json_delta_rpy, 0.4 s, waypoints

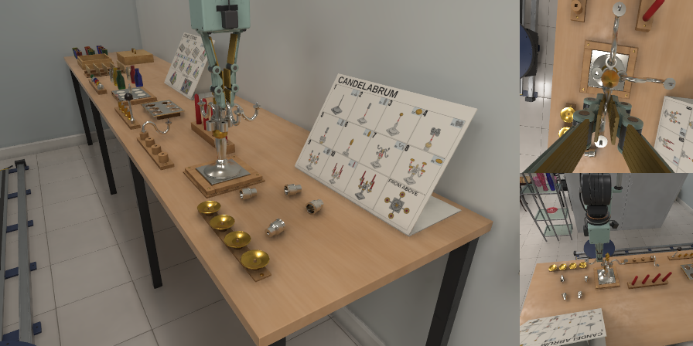R 801 -59 248, 0 0 -100, 100 1 0, 9. Base. Camera 412 -921 507, 44 78 -45, 87 -50 -2

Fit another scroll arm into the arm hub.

{"arm": {"position": {"x": 0.0, "y": 0.0, "z": -12.9}, "grip": 0.00}}
